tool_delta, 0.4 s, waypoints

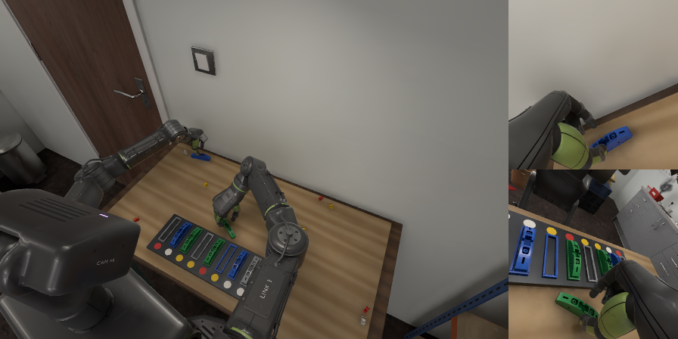R -101 817 498, -5 100 -2, -85 -6 -53, 16, tips 15 25 124, 15 68 126, 7 44 74, -10 40 66, -21 39 59. L -244 815 855, 1 100 5, -28 5 -96, 15, tips 15 -26 124, 15 -68 126, 7 -43 74, -10 -40 66, -21 -39 60. Base. Camera 883, -1 74 67, 100 1 0

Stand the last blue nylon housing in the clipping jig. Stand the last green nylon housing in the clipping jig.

R498504525500500498499t500500500i500500500m500500500r500500500l500500500 L496502526499500500501t500500500i500500500m500500500r500500500l500500499 B500500500
